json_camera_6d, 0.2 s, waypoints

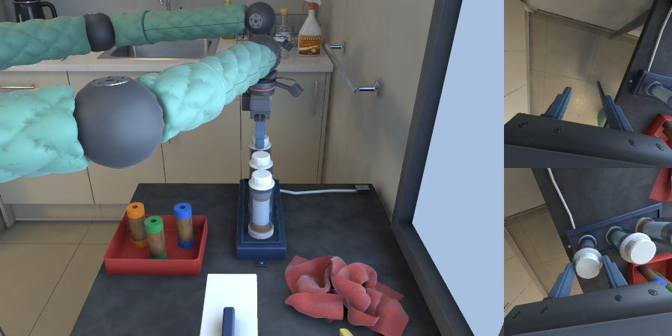R 21 -74 1065, -1 88 48, -6 48 -88, 51. L 21 -230 1277, 0 88 48, 0 48 -88, 60. Camera 1416, 0 -88 -48
{"right": {"position": [0.021, -0.074, 1.065], "rotation": [0.998, 0.033, -0.045, -0.055, 0.477, -0.877], "gripper": 0.051}, "left": {"position": [0.021, -0.230, 1.277], "rotation": [1.000, 0.002, 0.001, 0.000, 0.480, -0.877], "gripper": 0.060}}

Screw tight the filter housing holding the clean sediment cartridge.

{"right": {"position": [0.021, -0.075, 1.065], "rotation": [0.999, 0.030, -0.039, -0.049, 0.477, -0.878], "gripper": 0.051}, "left": {"position": [0.021, -0.230, 1.277], "rotation": [1.000, 0.004, 0.002, 0.000, 0.486, -0.874], "gripper": 0.060}}
